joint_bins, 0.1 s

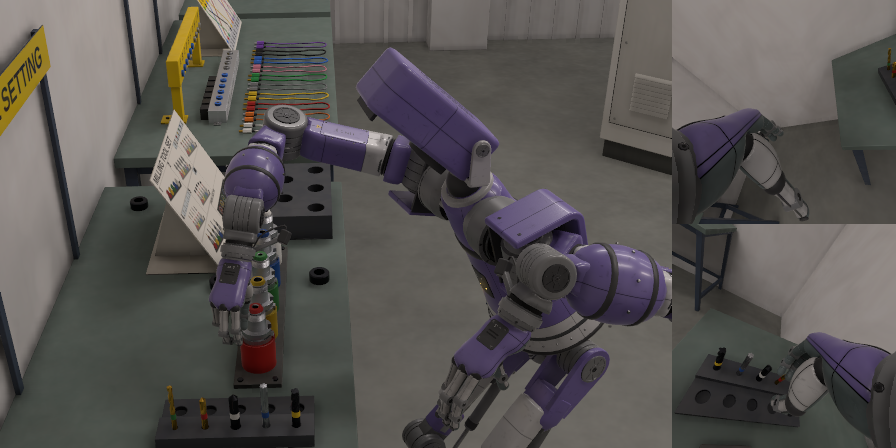R joints 136 37 -108 99 95 -44 13, 556 -38 196, -1 0 -100, 64 77 -1, 31, tips 15 24 124, 24 70 125, 6 70 125, -10 40 66. L joints 103 117 -47 128 98 -74 27, 334 429 322, 0 0 -100, -99 -17 0, 96, tips 15 12 123, 21 -106 124, 4 -106 125, -13 -107 122. Torso joints 384. Base. Camera 923 1281 1217, -34 -79 -50, -91 40 -1

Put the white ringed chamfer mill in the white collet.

118 121 138 112 144 121 92 81 128 128 128 128 128 128 128 128 128 128 128 128 128 128 128 128 128 128 128 255 128 128 128 128 128 128 128 128 128 128 128 128 128 128 128 128
